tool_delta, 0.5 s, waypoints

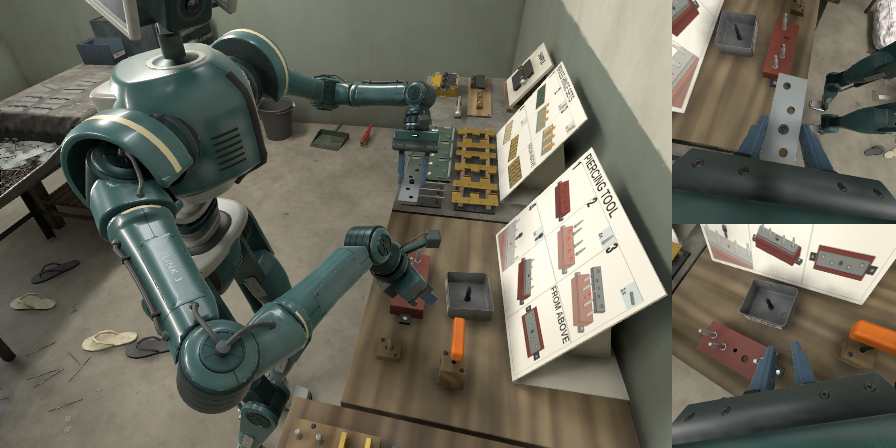R 138 622 563, 54 81 22, 38 -1 -92, 22. L 155 583 901, -14 82 -55, -97 1 26, 44. Base. Camera 1548, -4 62 78, 100 6 0

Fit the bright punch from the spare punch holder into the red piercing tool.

R409519452495499509500 L501500499500500500486
